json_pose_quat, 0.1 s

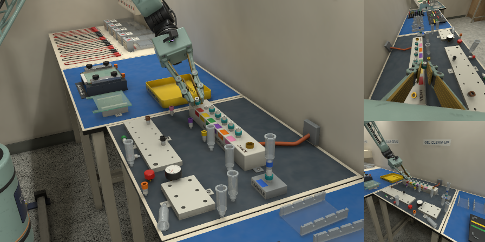R 734 -96 112, 5 -79 -61, -96 12 -23, 18. Base. Camera 307 -1204 600, 29 85 -44, 93 -35 -7
{"arm": {"position": [0.734, -0.096, 0.112], "rotation": [0.251, 0.554, -0.706, 0.362], "gripper": 0.018}, "base": [0.000, 0.000, 0.000]}

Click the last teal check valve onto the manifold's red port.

{"arm": {"position": [0.752, -0.079, 0.107], "rotation": [0.344, 0.563, -0.631, 0.408], "gripper": 0.000}}
